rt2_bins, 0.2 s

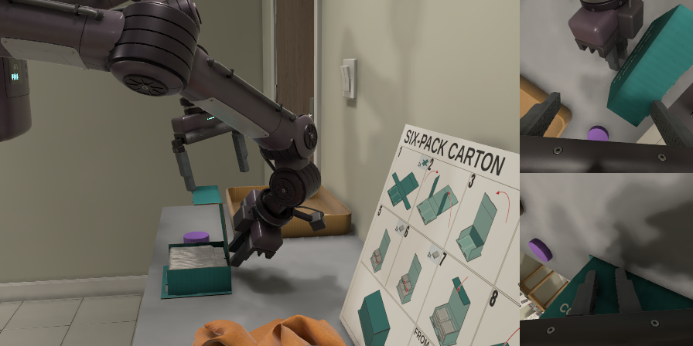R 488 -32 36, -41 55 -73, -4 -81 -58, 21. L 465 8 178, 20 -1 -98, -89 -41 -18, 107. Base. Camera 359 -986 373, 18 97 -19, 98 -19 -2

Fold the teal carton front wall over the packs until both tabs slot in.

0 128 128 128 128 128 128 207 115 129 118 128 128 128 8 128 128 128
